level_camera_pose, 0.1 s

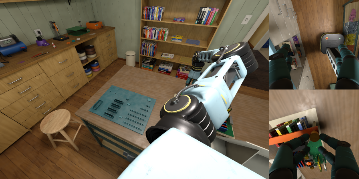R 411 503 562, 7 100 -6, 65 0 76, 23, tips 19 -18 131, 19 20 131, -19 18 131, -19 -18 131. L -409 429 -232, 0 100 0, 58 0 82, 112, tips 19 66 131, 19 -66 131, -19 -66 131, -19 66 131. Base. Head -55 44. Camera 660, 0 70 72, 100 0 0
R603626390507600494565500576023t500500500i500500500m500500500r500500500 L398607192500600500558500582112t500500500i500500500m500500500r500500500 B500500500 E500500

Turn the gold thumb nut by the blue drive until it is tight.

R602626390506600493574500567007t500503500i500494498m500496499r500504499
